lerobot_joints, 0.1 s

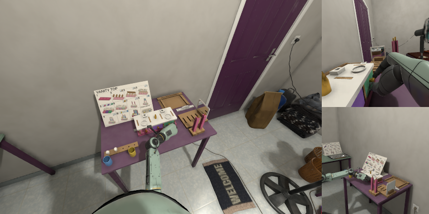R joints 19 4 93 -60 -50 111, 617 -331 53, 69 -37 -62, -19 -92 34, 7, tips 20 37 148, 22 72 150, 8 54 76, -14 51 67. Torso joints 580. Base. Head -23 43. Camera 106 -33 805, 67 -29 -69, -40 -92 0
{"j1.pos": 19.0, "j2.pos": 4.5, "j3.pos": 93.4, "j4.pos": -59.9, "j5.pos": -50.3, "j6.pos": 111.2, "grip.pos": 6, "thumb_x.pos": 19.8, "thumb_y.pos": 37.4, "thumb_z.pos": 148.4, "index_x.pos": 21.5, "index_y.pos": 72.3, "index_z.pos": 150.0, "middle_x.pos": 8.1, "middle_y.pos": 53.8, "middle_z.pos": 76.1, "ring_x.pos": -13.5, "ring_y.pos": 51.4, "ring_z.pos": 67.0, "t1.pos": 580.0, "forward.pos": 0.0, "left.pos": 0.0, "turn_left.pos": 0.0, "pan.pos": -23.4, "tilt.pos": 43.5}

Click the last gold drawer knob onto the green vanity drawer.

{"j1.pos": 19.0, "j2.pos": 4.5, "j3.pos": 93.4, "j4.pos": -59.9, "j5.pos": -50.3, "j6.pos": 111.2, "grip.pos": 7, "thumb_x.pos": 20.8, "thumb_y.pos": 35.4, "thumb_z.pos": 148.4, "index_x.pos": 21.5, "index_y.pos": 74.3, "index_z.pos": 150.0, "middle_x.pos": 8.1, "middle_y.pos": 53.8, "middle_z.pos": 75.9, "ring_x.pos": -13.5, "ring_y.pos": 50.9, "ring_z.pos": 67.2, "t1.pos": 580.0, "forward.pos": 0.0, "left.pos": 0.0, "turn_left.pos": 0.0, "pan.pos": -23.4, "tilt.pos": 43.6}
